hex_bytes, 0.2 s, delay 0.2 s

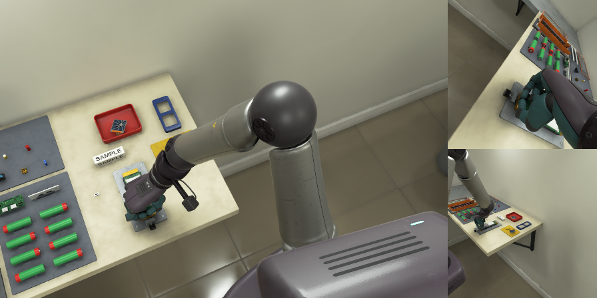R -154 1076 430, 0 100 0, -91 0 -42, 0, tips 18 38 106, 19 54 107, 7 44 72, -10 40 64, -21 39 58. Base. Camera 1089, 3 87 50, 100 -3 0

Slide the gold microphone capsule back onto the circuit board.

8068087DF800800800FED800800800800800800800800800800800800800800800800800800
